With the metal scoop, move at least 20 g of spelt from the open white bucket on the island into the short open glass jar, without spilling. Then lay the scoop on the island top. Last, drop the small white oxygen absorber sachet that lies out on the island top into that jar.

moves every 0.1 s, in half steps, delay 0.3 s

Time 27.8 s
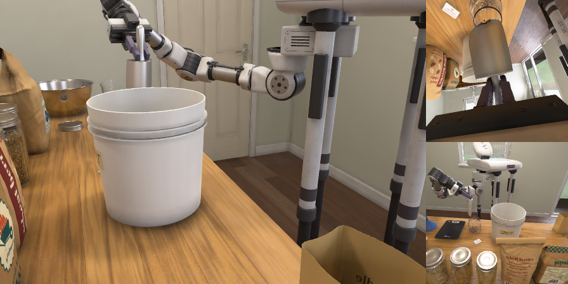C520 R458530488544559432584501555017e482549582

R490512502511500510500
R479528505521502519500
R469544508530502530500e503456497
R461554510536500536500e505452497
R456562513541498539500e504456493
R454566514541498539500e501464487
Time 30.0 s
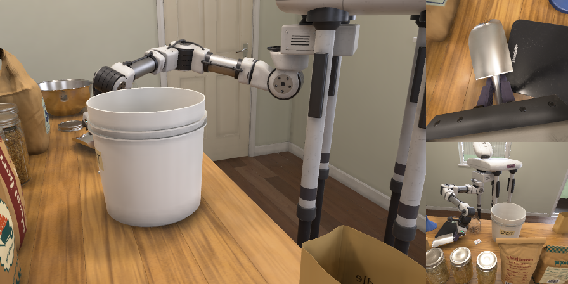C520 R419597501469588535570497571017e476537562

R505526503
hold
hold
hold
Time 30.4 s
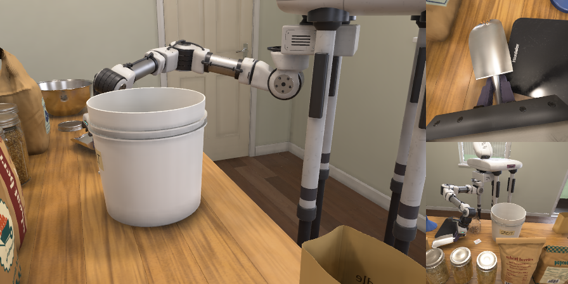C520 R418598500468588535570497571017e476537561

R508528506
hold
hold
hold
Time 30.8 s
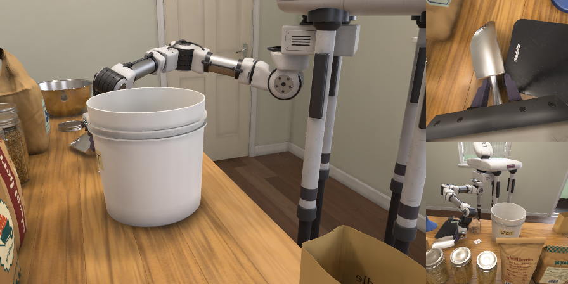C520 R418597500467588535570497572032e476537561

hold
hold
hold
hold
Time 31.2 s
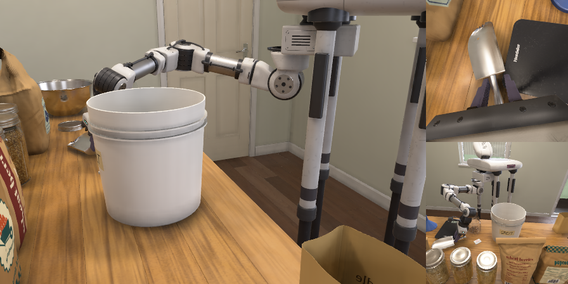C520 R418597500468588535570497572032e476537561

hold
hold
hold
hold
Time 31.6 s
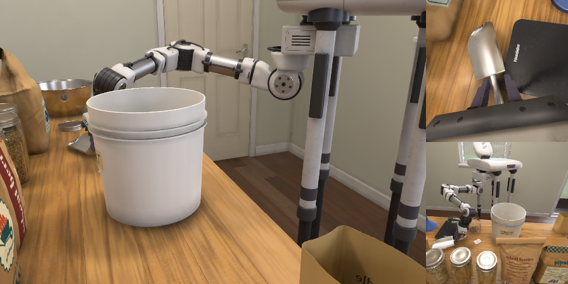C520 R418597500468588535570497572032e476537561

hold
hold
hold
hold
hold
